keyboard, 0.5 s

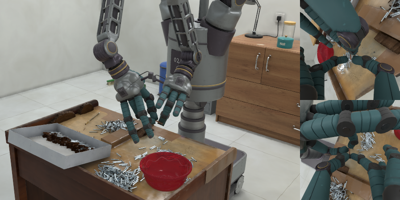R 28 633 1464, 56 83 2, -28 21 -94, 1, tips 0 -16 231, 37 132 229, 0 13 234, -37 132 229. L 68 655 1456, -39 71 -59, -6 62 78, 12, tips 0 22 208, 37 -163 207, 0 -19 211, -37 -163 207. Camera 757, 1 35 94, 100 -3 0

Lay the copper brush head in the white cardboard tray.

R> a12 r9 w1 e1 j1 x1 L> d38 r15 w10 z13 thumb 0 9 0 middle 0 -9 -1
